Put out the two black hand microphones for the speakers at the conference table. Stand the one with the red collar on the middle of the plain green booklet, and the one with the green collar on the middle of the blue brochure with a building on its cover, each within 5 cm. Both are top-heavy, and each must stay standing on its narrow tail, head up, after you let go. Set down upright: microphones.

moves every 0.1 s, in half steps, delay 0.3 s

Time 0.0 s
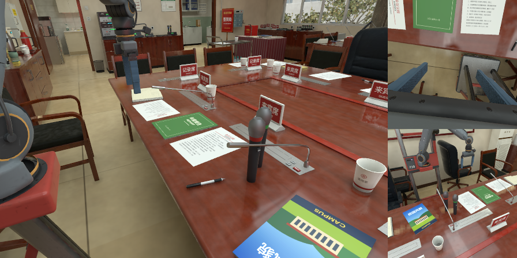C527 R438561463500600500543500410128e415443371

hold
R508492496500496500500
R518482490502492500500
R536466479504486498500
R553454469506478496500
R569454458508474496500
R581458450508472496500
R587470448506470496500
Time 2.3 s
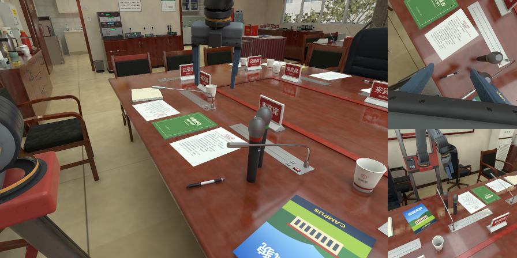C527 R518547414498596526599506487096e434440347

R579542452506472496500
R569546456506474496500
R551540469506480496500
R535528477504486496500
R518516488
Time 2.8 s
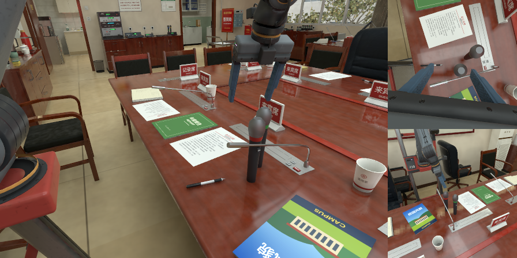C527 R540556400493594532599502515096e453448347

R506506496500498498500
hold
hold
R500516506500500500497
R500534514500500500490
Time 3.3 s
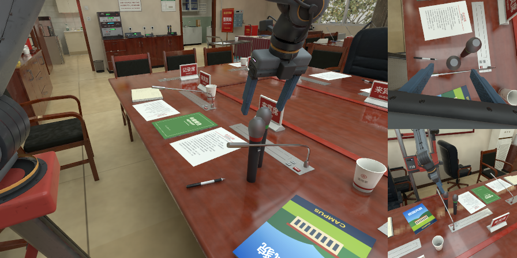C527 R545560397493594534598500521096e458451347

R499556522
R497572528500500500483
R497580530
R497576526500500500497
R496556520
R496536514500502498460
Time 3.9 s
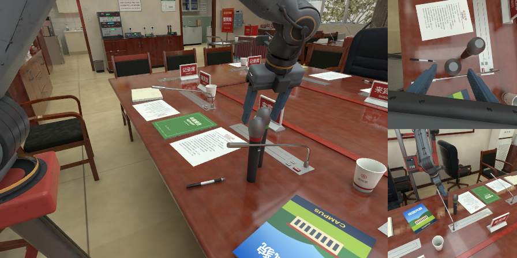C527 R545574402492594534598500522079e465455351

R498514506500502498460
R500502500500500500460
R500500498500500500490
R500500500500500500490
R500500500500500500490
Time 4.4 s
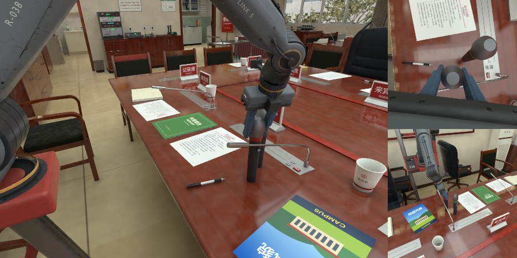C527 R544585406493594534598500521047e468458354

hold
hold
hold
hold
R500482500500502500500
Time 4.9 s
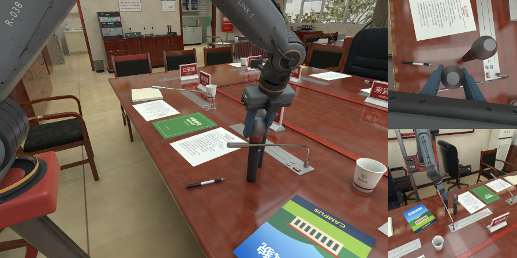C527 R544585406493594534598500521047e468458354

R500460500500504500500
R498430506500508500500
R494412514500510500500
R483416534500512500500
R469432559500512500500
R458460581500512500500
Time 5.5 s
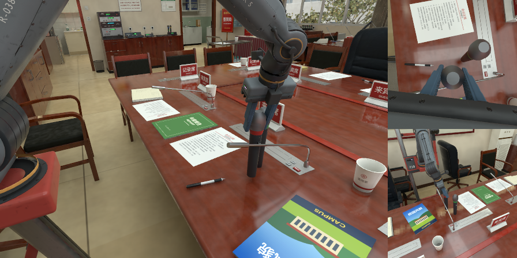C527 R544574407494594534599500517047e461453352

R450482593500512500500
R448494597500512500500
R448498595502512500500
R448498597502514500500
R448498597500514500500
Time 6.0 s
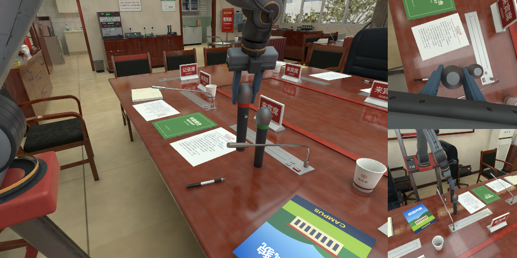C527 R534562426498594534600500505047e451449358

R446496599500512500500
R448498597502512502500
R448498595502514502500
R448498595502514500500
R446498595502512500500
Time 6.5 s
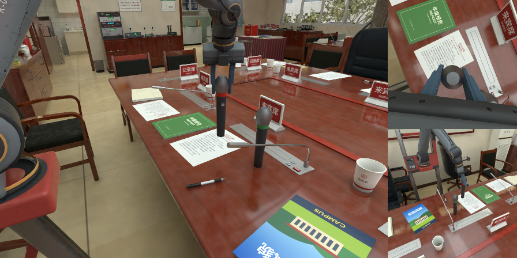C527 R519562453503594533600500492047e446450368

R448498597500512500500
R448500599500512500500
R446498597502512500500
R448498595502512500500
R448498595500512500500
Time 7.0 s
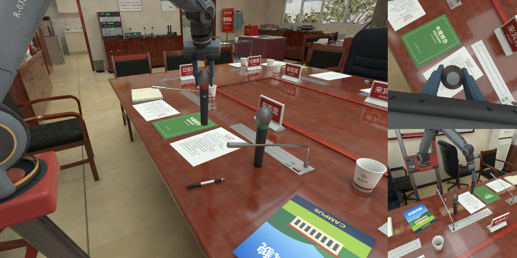C527 R505562480507594533598500480047e441454381

R448500597500514500500
R448504595502514500500
R452522585502510500500
R460544573502508500500
R473566549
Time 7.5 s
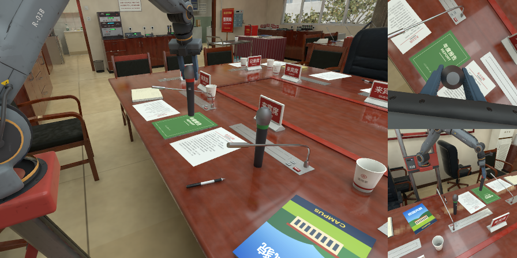C527 R491562506511594531595499467047e437464396

R487576526
R496564510
R498542500
R500518496
R500504498
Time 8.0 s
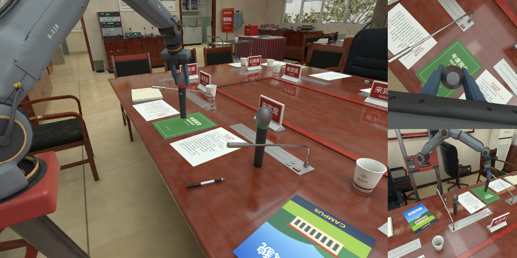C527 R483578521513594532593500463047e437474408

hold
hold
R500502498
R500506500
R500506500
R500506500
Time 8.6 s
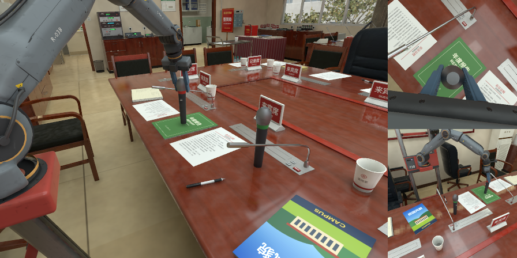C527 R483582521513594532593500463047e437475408

R500506498
R500498500
hold
hold
hold
hold
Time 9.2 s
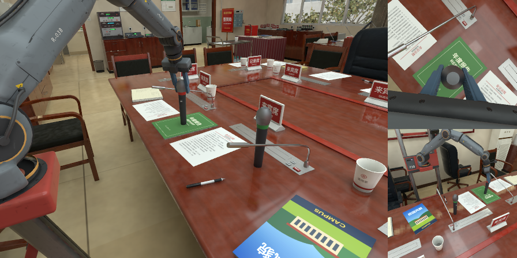C527 R483583521513594532593500463047e437476409

hold
R500500498500500500537
hold
hold
hold
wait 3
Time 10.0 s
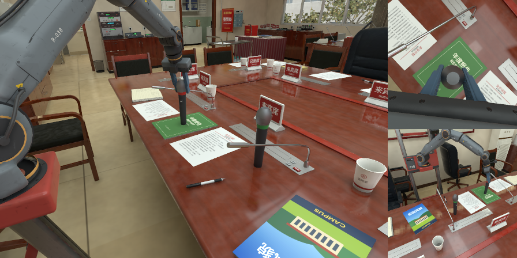C527 R483583521513594532593500463068e437475408

R500488496
R498474490
R494450484
R489428478
R493416466
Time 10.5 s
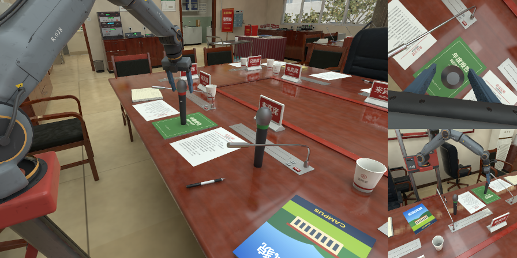C527 R483581520513594532593500463084e437474407

R499418458
R517434446500506500500
R536456431500512500512
R552478423498514502500
R562490421498516502500
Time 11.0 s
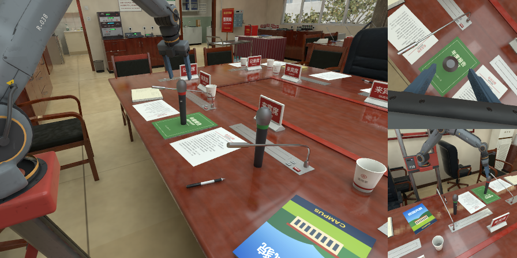C527 R483561510514594532592500461084e433461395

R566496418498516500500
R566498416498516500500
R566498416500518500500
R566498418500518498500
R564498418498516498500
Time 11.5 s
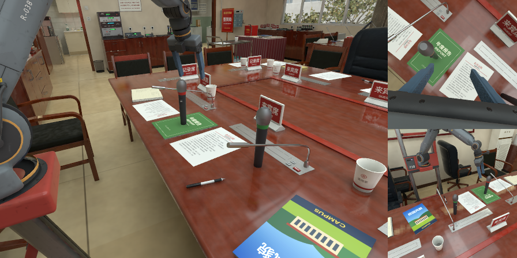C527 R499558488517594530586501448096e436454382

R566498416498516500500
R566500416498516500500
R566498416500518500500
R564498418500518500500
R564498416498516500500
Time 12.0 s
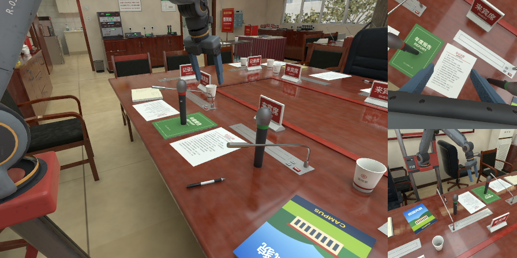C527 R517557465522594527576501435096e440449372

R566500418498516498500
R566502416498518498500
R564508418498518500500
R564514416500516500500
R560518425500516500500
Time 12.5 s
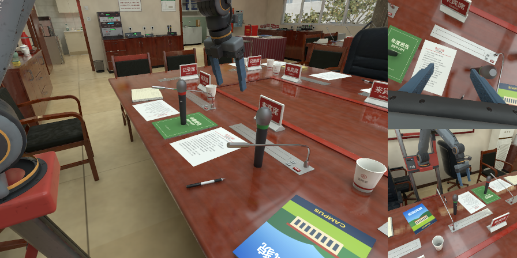C527 R535557443526594523565500424096e443448364

R554520431498516498500
R543520447498512498500
R527512465
R514508482500504500500
hold
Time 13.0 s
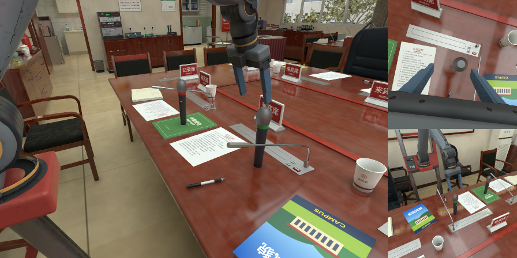C527 R550562423529594519554500416096e450449359

hold
hold
R506512502500500500497
R512530506500500500490
R518552510
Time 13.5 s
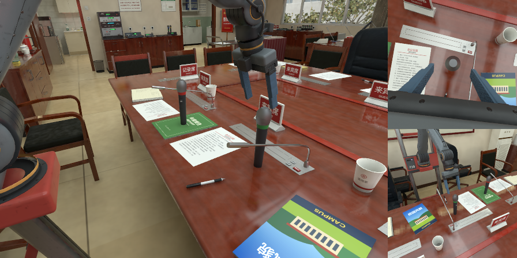C527 R551563421529594518552501415096e451449359

R520564514500500498483
R522572515
R522566513500500500500
R518550510
R510534506500500500460
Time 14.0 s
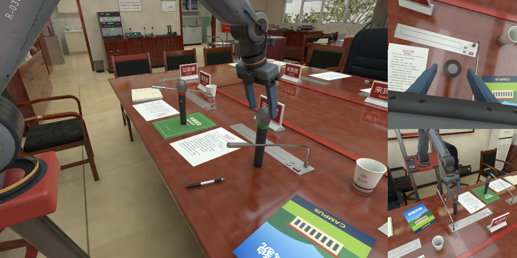C527 R556577424529594518552500415079e459456364

R504514502500500498460
R502502502500500498460
R500496500500500500490
R500496500500500500490
R500498500502500500490
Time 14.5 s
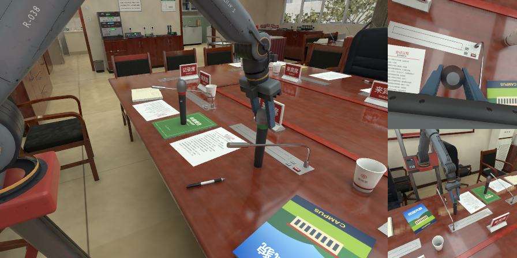C527 R559585425529594518552500415047e464460367

R500498500
R500498498500500500500
hold
hold
hold
